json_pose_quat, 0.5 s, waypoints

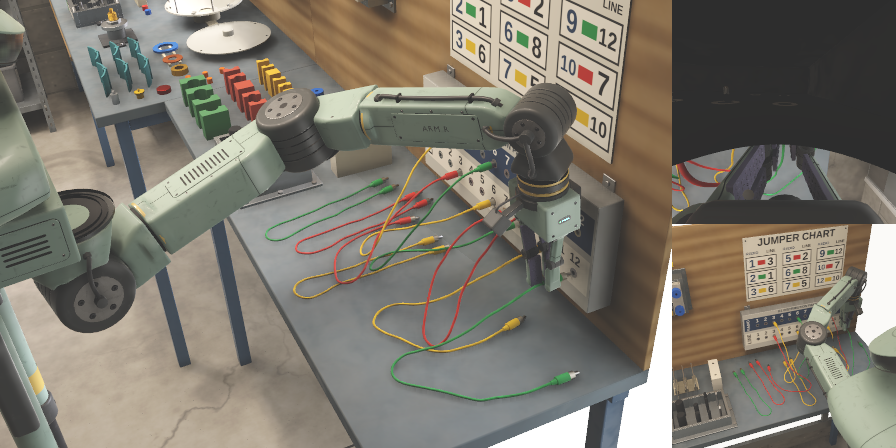R 789 -284 123, 11 -1 -99, -7 -100 0, 11. Base. Camera 177 -955 829, 34 75 -56, 88 -46 -9
{"arm": {"position": [0.789, -0.284, 0.123], "rotation": [0.001, 0.998, -0.034, 0.057], "gripper": 0.011}, "base": [0.000, 0.000, 0.000]}

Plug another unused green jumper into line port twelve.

{"arm": {"position": [0.794, -0.283, 0.122], "rotation": [0.001, 0.998, -0.034, 0.059], "gripper": 0.000}}
